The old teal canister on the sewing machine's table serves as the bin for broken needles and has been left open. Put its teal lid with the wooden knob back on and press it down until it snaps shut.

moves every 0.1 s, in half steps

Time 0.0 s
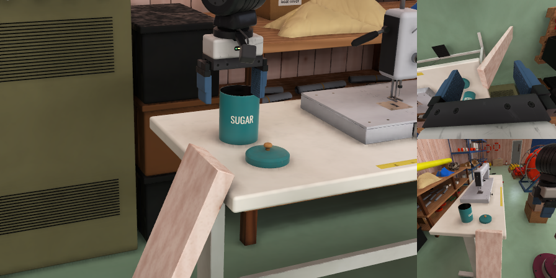C521 R515585534500600500408500461094e627485437

R500500500500500500460
R502504509500500500460
R507508522500500500460
R513518547500500500460
R521526571500500500473
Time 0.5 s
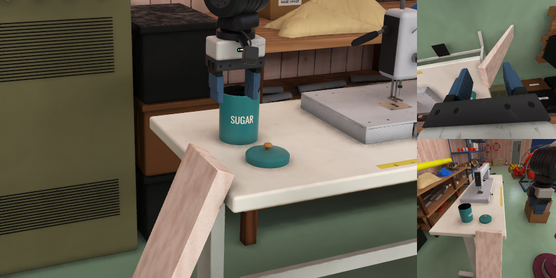C521 R516587539499600500408500461058e625486438

R527534591
R528538600
R529542604
R531542605
R531542605
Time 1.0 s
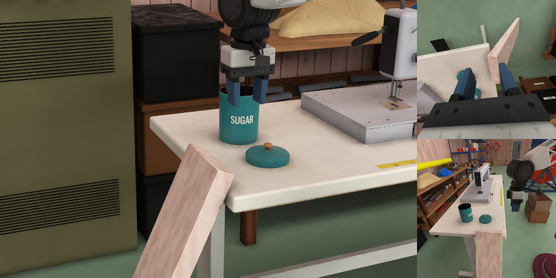C521 R523597564499600499408499461046e615488452

R529546604
R529546604
R530548602
R528550602
R528554600
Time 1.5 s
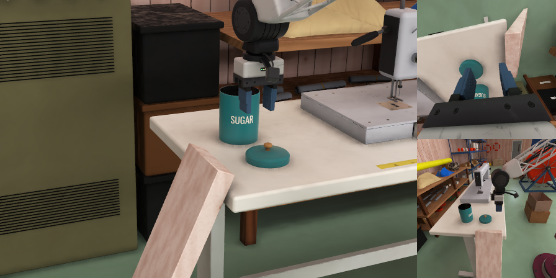C521 R532610594500600500408499461046e606493471

R529556598
R527560598
R526564593
R525568591
R521570580
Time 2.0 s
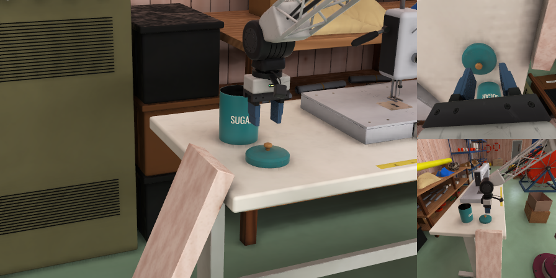C521 R538627618500600500408499461046e600501493

R519568565
R512554544
R508538527
R505522514
hold
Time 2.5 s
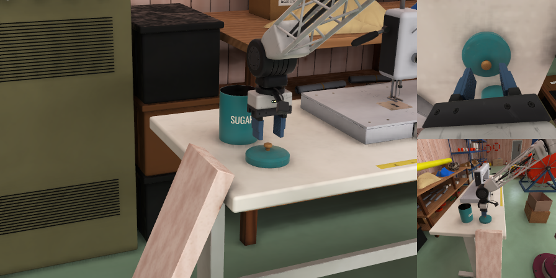C521 R541637627500600500408500461046e597507505

hold
hold
hold
R500508498
R500516498
R500526498
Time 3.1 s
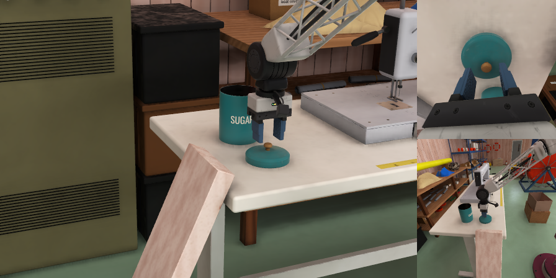C521 R541640627500600500408500461046e597508505

R500532498
R500528498
R500520500
hold
hold
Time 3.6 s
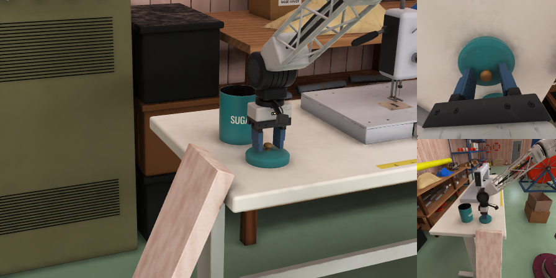C521 R541645626500600500408500461046e596509507

hold
R500500500500500500460
R500500500500500500460
R500500500500500500460
R500500500500500500460
R500500500500500500472
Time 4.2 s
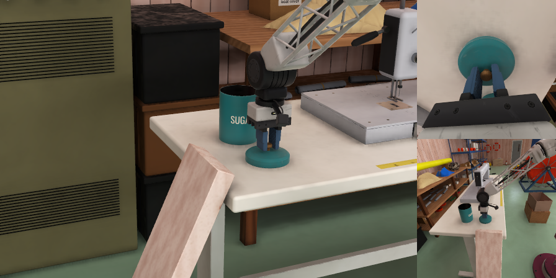C521 R541645626500600500408500461020e596509507

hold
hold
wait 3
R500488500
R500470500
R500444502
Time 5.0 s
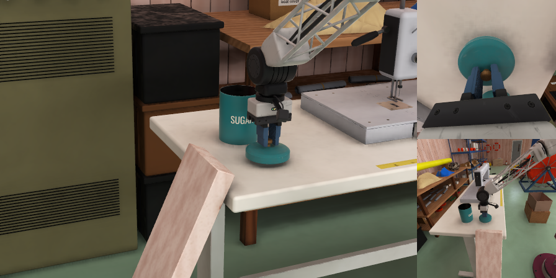C521 R541642626500600500408500461019e597508506

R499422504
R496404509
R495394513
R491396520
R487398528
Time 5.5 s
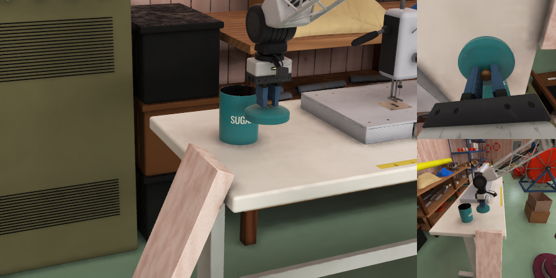C521 R540615630500600500408500461019e600503500

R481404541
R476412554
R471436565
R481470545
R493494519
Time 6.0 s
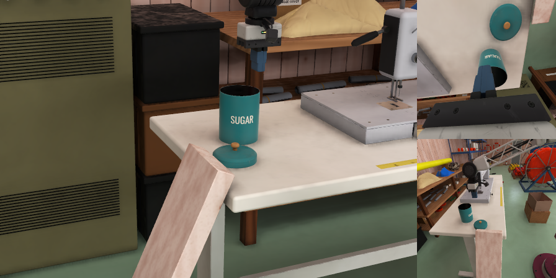C521 R534599642500600500408500461000e597505505

R500500502
hold
hold
R495510495500500500540
R489522487500500500540
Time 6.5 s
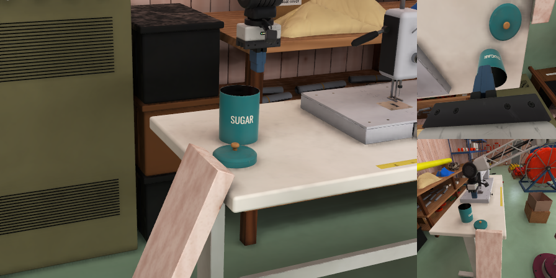C521 R534600641500600500408500461000e597505505

R480542474500500500540
R471560466500500500540
R467578461500500500540
R463588458500500500533
R467592459
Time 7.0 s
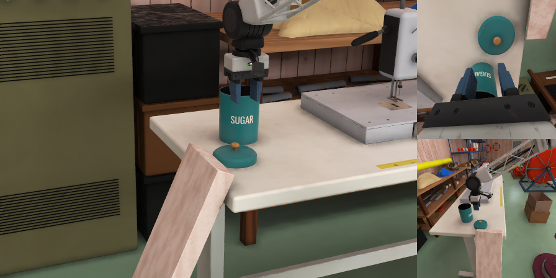C521 R527616633500600500408500461042e593507504

R470590464
R476580471
R483566479
R491548487
R494532492
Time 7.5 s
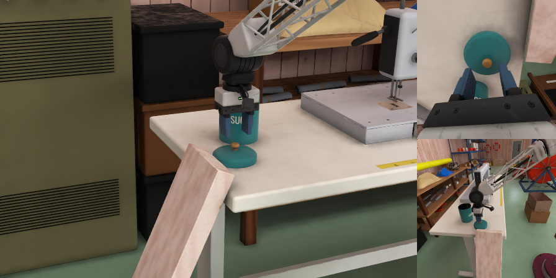C521 R521636626500600500408500461046e589510507

R497514497
hold
hold
hold
R500508500
R500518500
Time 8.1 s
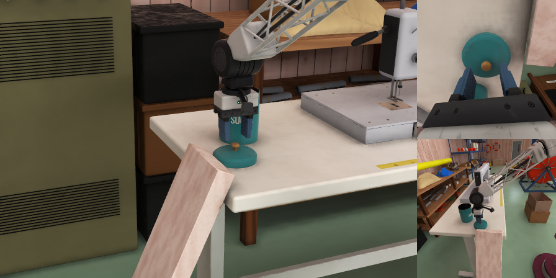C521 R521638626500600500408500461046e588511507

R500528500
R500532500
R500528500
R500520500
hold
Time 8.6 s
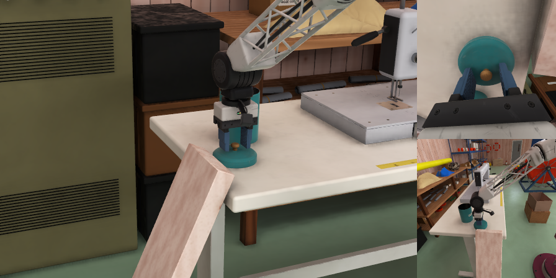C521 R521645626500600500408500461046e587513510

hold
R500500500500500500460
R500500500500500500460
R500500500500500500460
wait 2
R500500500500500500469
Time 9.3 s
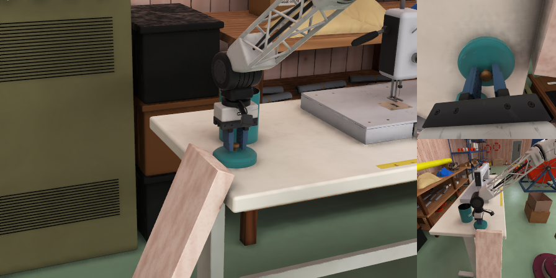C521 R521645626500600500408500461021e587513510

hold
hold
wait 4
R500486500
R500470500
R500442502
